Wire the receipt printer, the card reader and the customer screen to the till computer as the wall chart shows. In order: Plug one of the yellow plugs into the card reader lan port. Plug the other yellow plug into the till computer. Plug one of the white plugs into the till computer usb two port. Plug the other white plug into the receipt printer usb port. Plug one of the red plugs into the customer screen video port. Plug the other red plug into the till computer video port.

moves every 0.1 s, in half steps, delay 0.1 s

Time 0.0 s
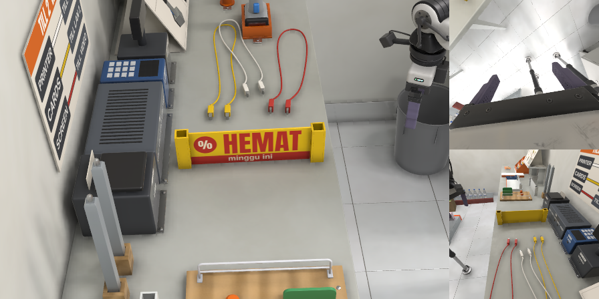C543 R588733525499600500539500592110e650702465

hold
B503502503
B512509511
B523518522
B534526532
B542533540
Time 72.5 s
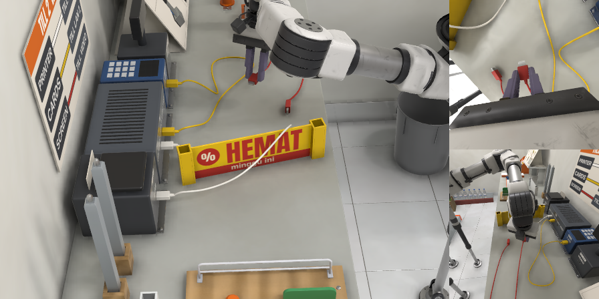C543 R502745573486595472411501546020e524675501

R455500535499540501500
R455502535500538503500
R455502535500538503500
R454500534499538501500
R455498535499540501500
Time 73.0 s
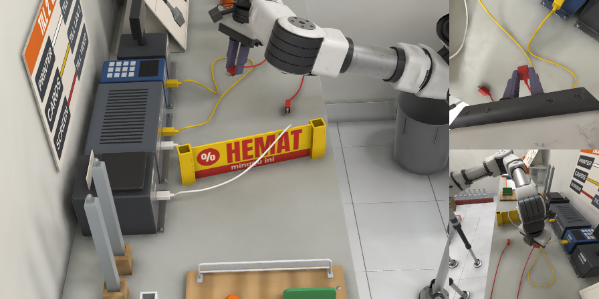C543 R490746582476594477433500574020e521677507

R455500535500540503500
R455500535500538503500
R455500535500538503500
R455500535500538503500
R457500536500538503500
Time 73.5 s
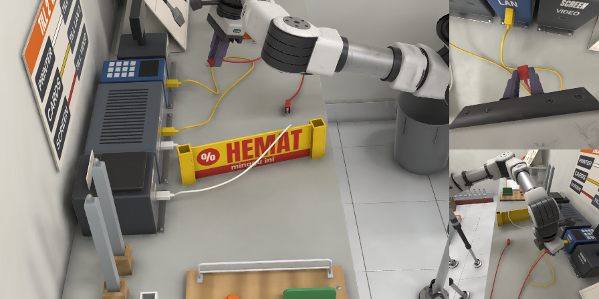C543 R478745592468594487463500593020e520680512

R454502537500538503500
R452506535500538503500
R449514530500532503500
R449522521500524503500
R457524512501514501500
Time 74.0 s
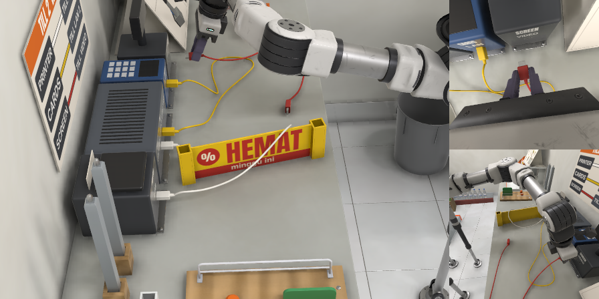C543 R464748601463593498496501600020e518686518

R471520506501506501500
R486512501
hold
hold
hold
R493498505
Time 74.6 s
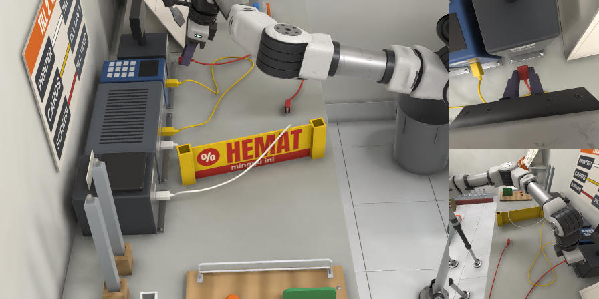C543 R460751601463593499498500600020e517688519

R488498511
R488498513
R488498513500500497500
R488498508
R487500502500500500500
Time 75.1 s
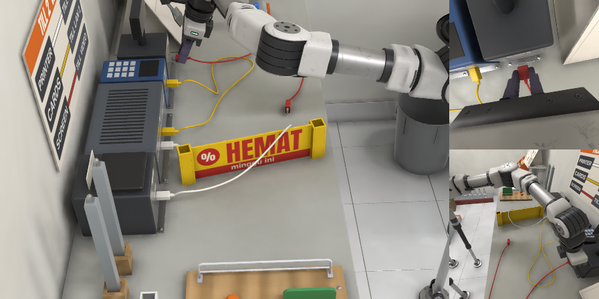C543 R458751604463593499498500600020e517689522

R487500499
R489500501
R489500501
R487500499
R484500499
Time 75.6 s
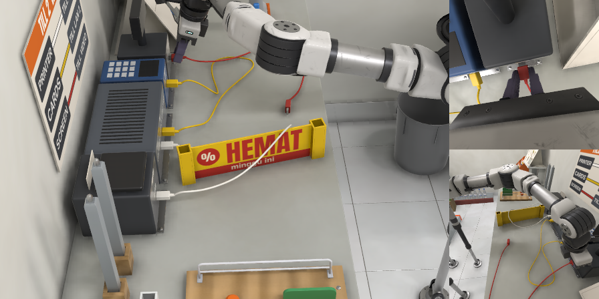C543 R455751604464593499498500600020e517690524

R482500500
R482500500
R479500500
R484500499
hold
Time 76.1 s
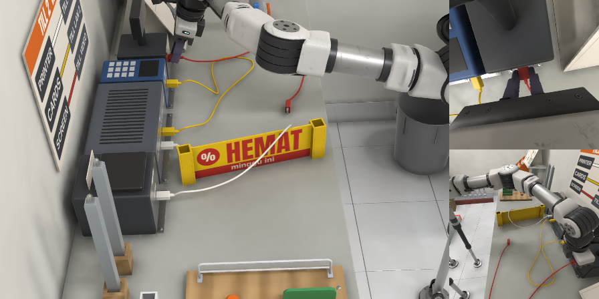C543 R454751604465594499498501600020e517691525

hold
R494500500
R503500500
hold
R503500500
hold
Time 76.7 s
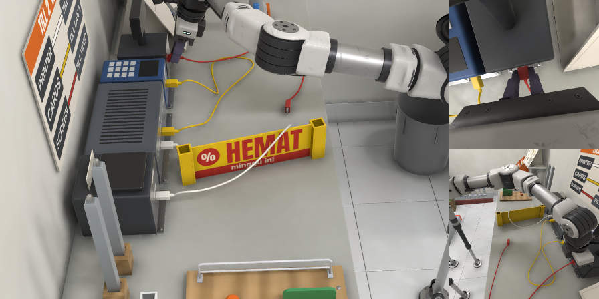C543 R454751604463593499498500600020e517690524

hold
R503500500500500500510
R503500500500500500507
hold
hold
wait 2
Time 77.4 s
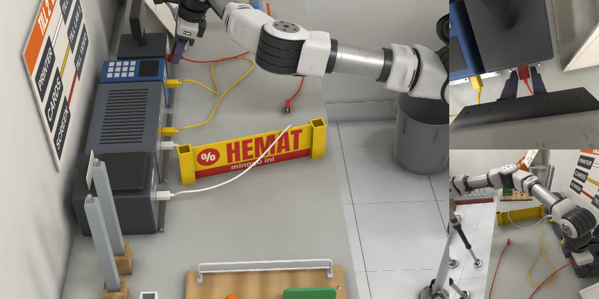C543 R454751604463593499499500600027e517690524

R506490500
R514472499
R529456494499494499500
R544448483494484497500
R552458474490476496500
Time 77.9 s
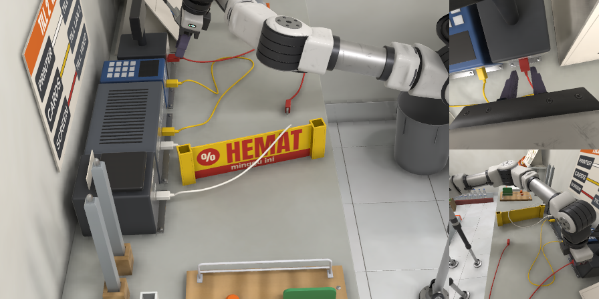C543 R458744603464593498495501600027e518687523

R552478466487468496500
R549496463486464495500
R547504462484464494500
R549504463485464492500
R549504463487464494500
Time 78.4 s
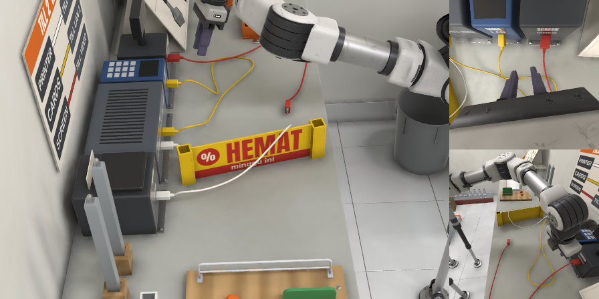C543 R473740593473593475464514592027e520679523

R548504465487464494500
R548504465487464491500
R549502466488464489500
R550502465489464488500
R550502465489464488500
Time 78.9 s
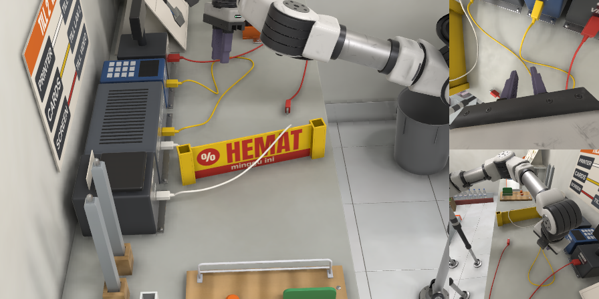C543 R485741585489591460440526576027e520679523

R551504467489464488500
R549504469491466489500
R549504469492464488500
R551502467494464486500
R551502470494464486500
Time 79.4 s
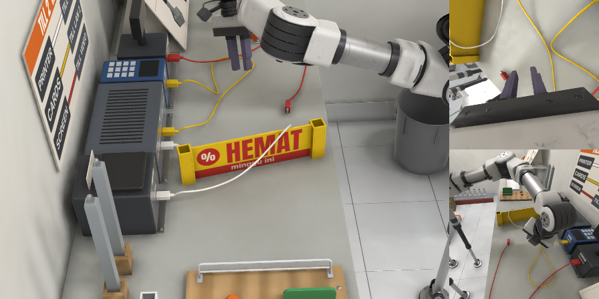C543 R498742576513588454423538551027e520680519

R551502470494464486500
R551502470495464485500
R549504472498464485500
R551506473498466485500
R548518473498470487500
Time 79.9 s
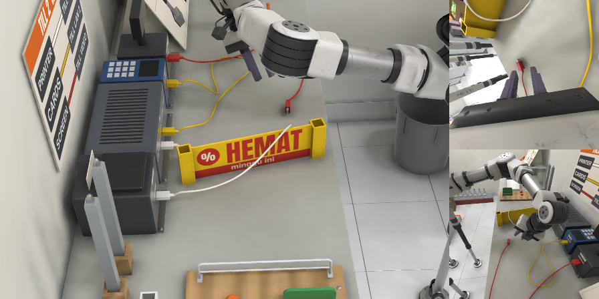C543 R513743568540582459416551520027e520682508

R544532475499474489500
R534538480500482492500
R522536487
R511526494
R503512497500500500500
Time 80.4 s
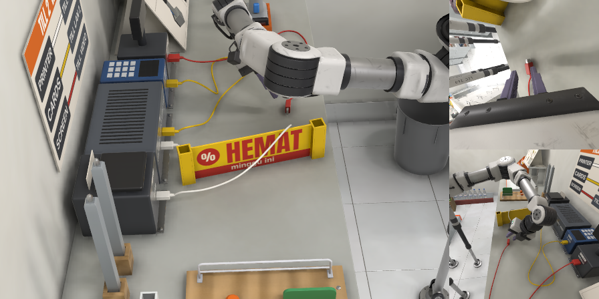C543 R521751564550579465418556509027e520686501

hold
hold
hold
R500506503500500500496
R500512503
R500516503
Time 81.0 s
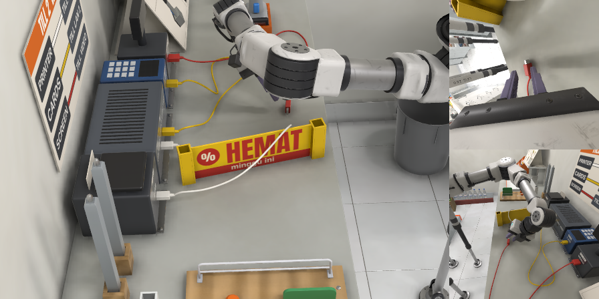C543 R521753564550579465418556509027e520687501

R500516503
R500518503
R499518501
R500518497
R503516494
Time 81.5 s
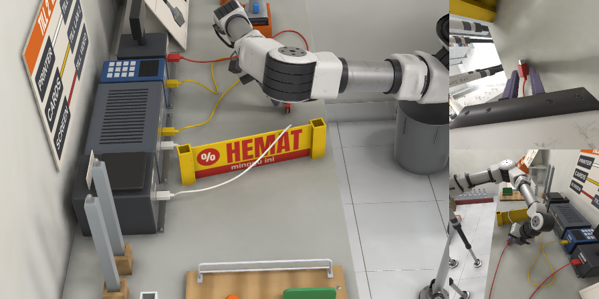C543 R521758564550579465418556509023e519690501

R503512494
hold
hold
R505504497
R510504495
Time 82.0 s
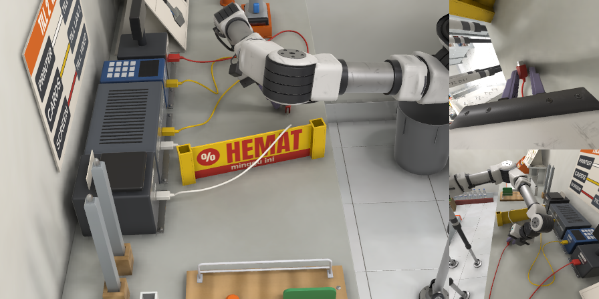C543 R521758564550579465418556509023e519690501

R511504497
R511506497
R510506498
R508504497
R507504498500500506500
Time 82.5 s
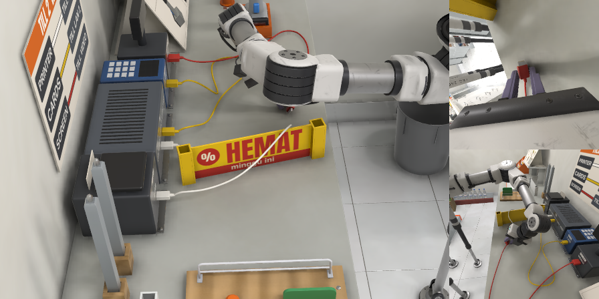C543 R524759563550579465418556509023e519690500

R504504498502500510500
R504504498501500517500
R504506498501500523500
R504506498503500527500
R503506500503500524500
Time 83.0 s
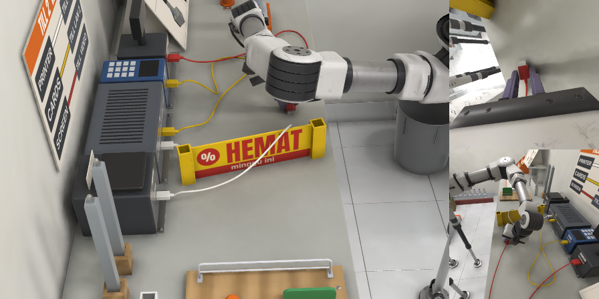C543 R525759563539586466411544509022e520687498

R503504500502500515500
hold
R500502500
hold
R500502500500500497497
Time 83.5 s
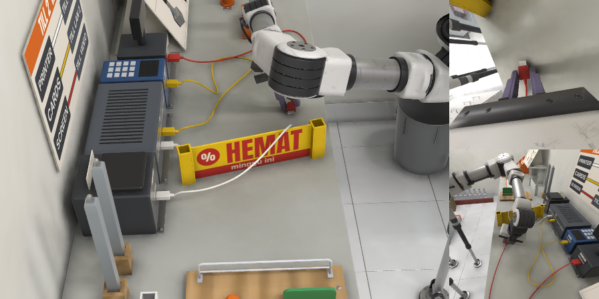C543 R525760563530589467407535510022e522683496

hold
R500502500500500500500
R500502500500500500496
hold
hold
R500502500500500503500
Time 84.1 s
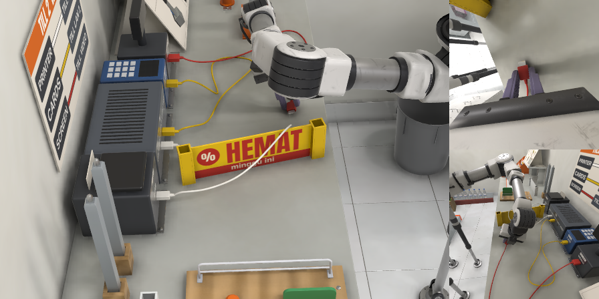C543 R525760563531589467407536510020e522683496

R500504500502500513500
R500506500504500525500
R501506499503500532500e509484490
R501508499503500535500e505500488
R500508500505500534500e505498488
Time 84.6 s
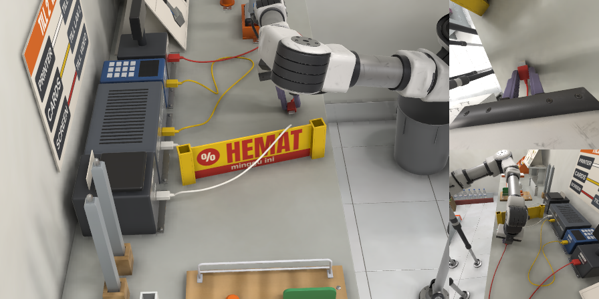C543 R525760563517593468403521510020e523680495

R500508500505500531500e502500491
R500506500502500518500e500504494
hold
hold
R500482500500500500490
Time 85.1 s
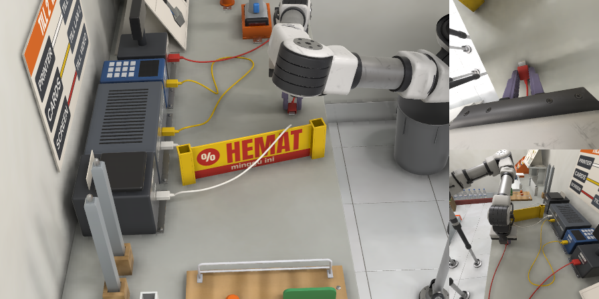C543 R525761563497595470401500511020e524680494

R496460499500502500490
R484436497500508500490
R471428496500518500500
R460444494499528499500
R451472491497536500500
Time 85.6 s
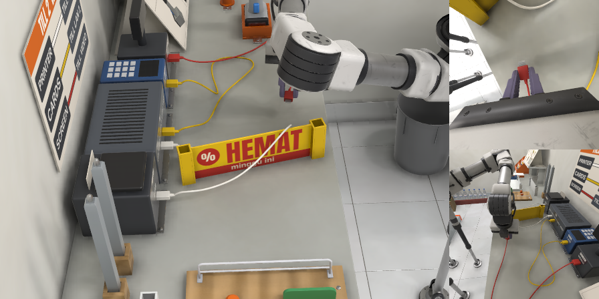C543 R522749562495596471401500517020e527674491

R444490490499538501500
R444498490499540501500
R446500492499540501500
R446502492499538501500
R446500492499538501500
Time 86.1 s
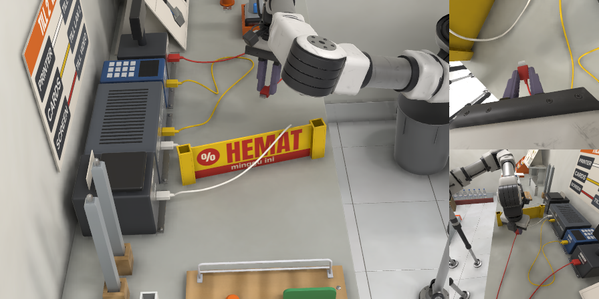C543 R509745560485595473413500550020e528675487

R447500493499538501500
R447500493499538501500
R446500492499538501500
R444500493500540503500
R446500495500540503500
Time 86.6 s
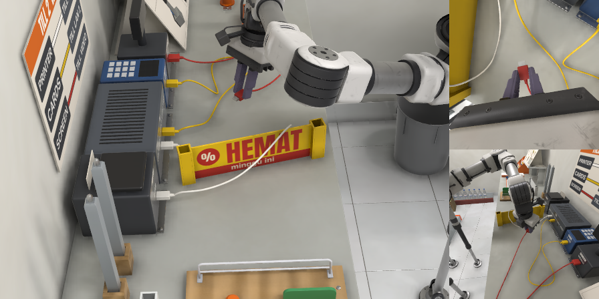C543 R494745558475594479435500576020e529678483

R447500493499538501500
R447500493499538501500
R447500493500538503500
R447500493500538503500
R446502495500538503500
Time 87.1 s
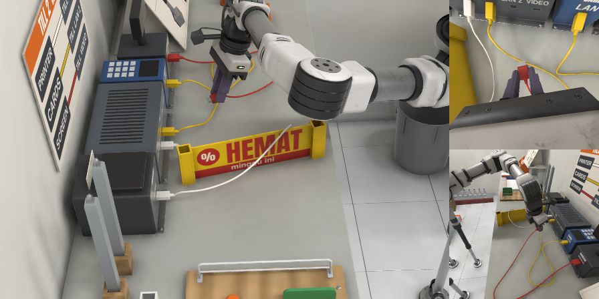C543 R480745556468594488466500594020e530681478

R443504495500538503500
R442512496500532503500
R445522496500524503500
R456524498500514503500
R469520499
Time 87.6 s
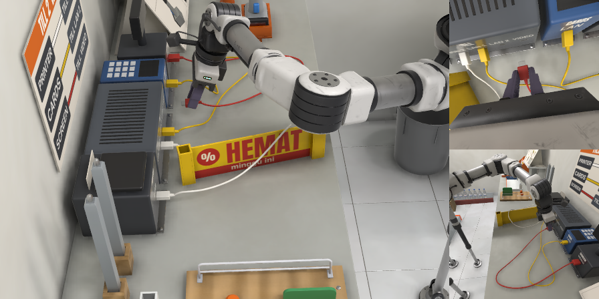C543 R465748554464593498496500600020e530686476

R484512499500502500500
hold
hold
hold
R495498506
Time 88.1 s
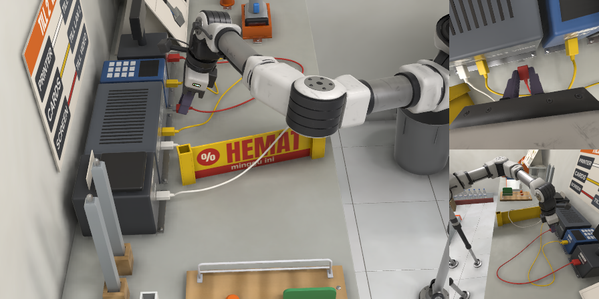C543 R461751554463593499498500600020e529688477

R488496511
R485496514
R487498512501500499500
R488500508
R486500504
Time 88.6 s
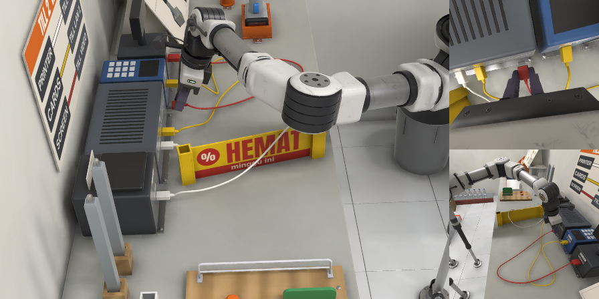C543 R458750557464593500498500600020e527689480

R487500502
R487500499
R489500498
R487498499
R486498501
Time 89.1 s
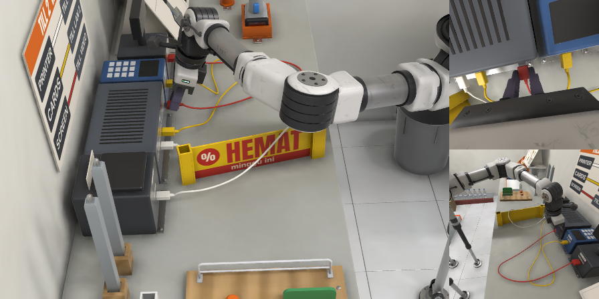C543 R456750557465594500498500600020e526689482

R483500501
R483500501
R480500501
hold
hold
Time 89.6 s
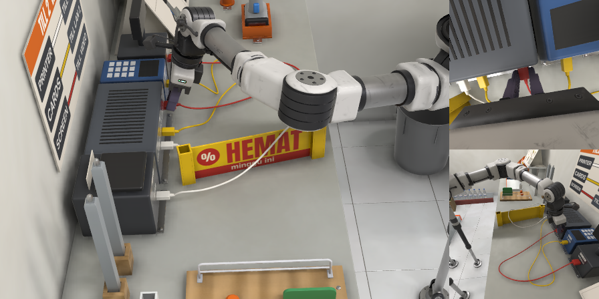C543 R454750557466594499498500600020e525690483

R494500500
R503500500
R504500501
hold
hold
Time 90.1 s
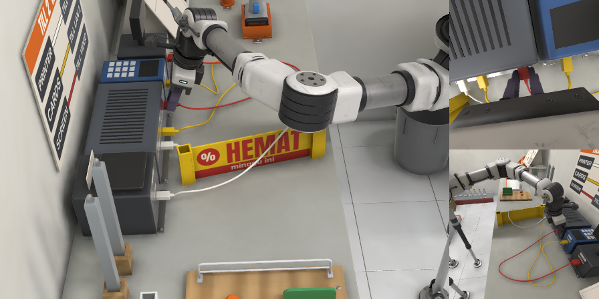C543 R454750557464593500498499600020e526690482

R503498500499500499510
R503498500499500499509
hold
hold
hold
hold
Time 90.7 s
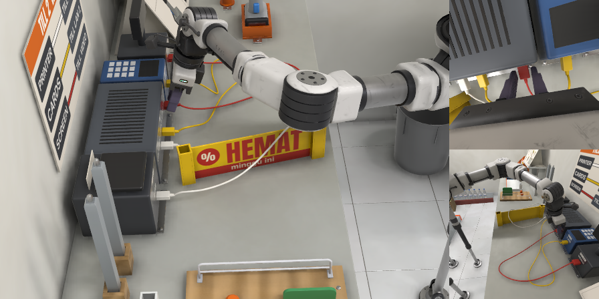C543 R455750557464593499498500600029e526689482

R506492500
R514474502
R527454500
R540438501
R554430500
R564428501
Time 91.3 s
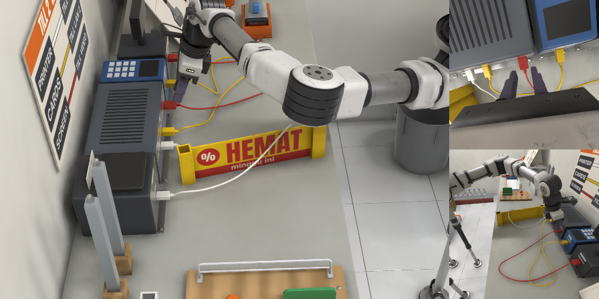C543 R460742557464593499498500600029e528684480

R565436499e523468480
R558448501e513494482
R545462500e505510486
R533474500e502508491
R520484499
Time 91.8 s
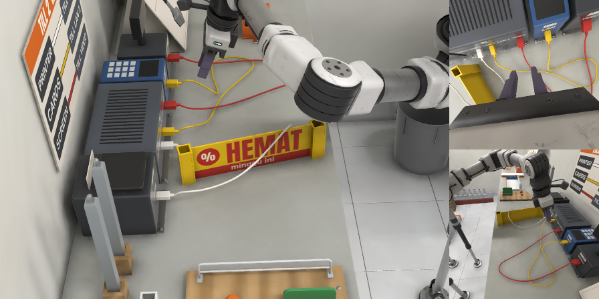C543 R475726557464593500499500600029e533679475

hold
R501498501
hold
R500500500
hold
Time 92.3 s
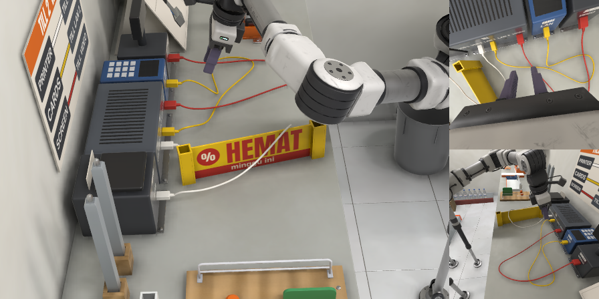C543 R478724557464593500498500600029e533678475

hold
hold
hold
hold
hold
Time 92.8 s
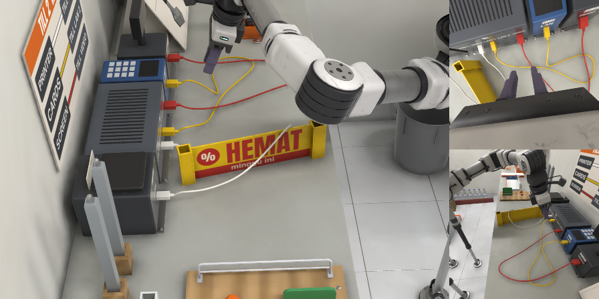C543 R478724557464593500498500600029e533679475

hold
hold
hold
hold
hold
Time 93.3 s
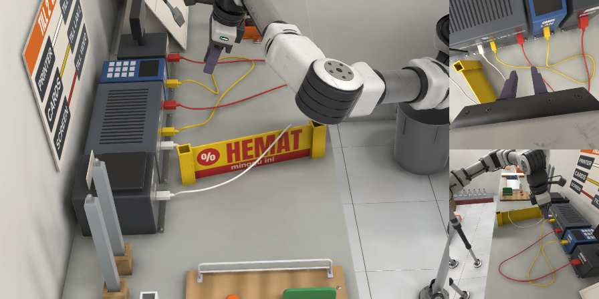C543 R478724557464593500498500600029e533679475

done
